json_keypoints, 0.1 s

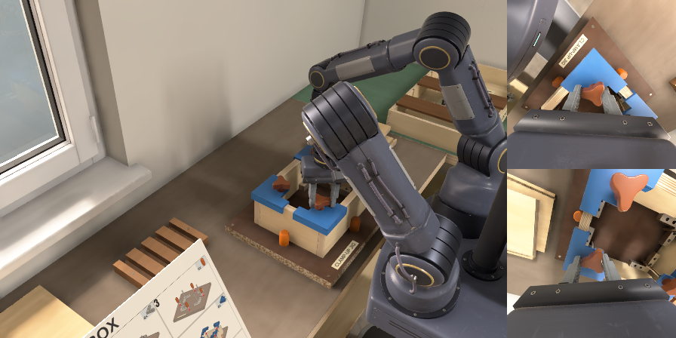R 458 -98 139, -1 0 -100, -44 90 0, 39. L 337 87 138, 0 0 -100, 77 63 0, 39. Base. Camera -67 907 908, 48 -64 -60, -80 -60 1
{"right": {"points": [458.4, -98.1, 259.0, 470.6, -124.6, 138.9, 444.8, -71.8, 139.0]}, "left": {"points": [337.0, 87.2, 257.6, 360.1, 105.9, 137.6, 314.7, 68.6, 137.5]}, "base": [0.0, 0.0, 0.000]}

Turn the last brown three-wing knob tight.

{"right": {"points": [458.7, -97.6, 259.3, 467.7, -117.0, 139.2, 448.1, -78.2, 139.3]}, "left": {"points": [337.1, 87.7, 258.0, 371.3, 115.6, 138.1, 303.5, 59.8, 137.9]}}
